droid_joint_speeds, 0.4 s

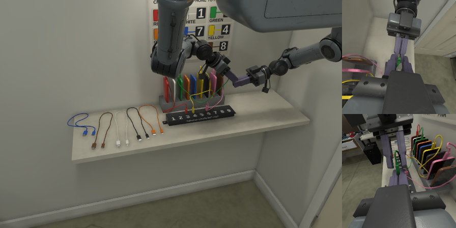R joints 15 24 -13 51 -83 13 -24, 404 -152 965, 8 95 -30, 100 -9 0, 7. L joints 21 1 -33 69 -65 -29 1, 407 -134 995, -7 -74 -67, -100 9 0, 21. Torso joints 748. Base. Camera -553 434 1514, 80 -23 -56, -27 -96 1

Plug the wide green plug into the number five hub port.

[0.00, 0.00, 0.00, 0.00, 0.00, 0.00, 0.00, 1.00, 0.00, 0.00, 0.00, 0.00, 0.00, 0.00, 0.00, 1.00, 0.000, 0.000, 0.000, 0.000]
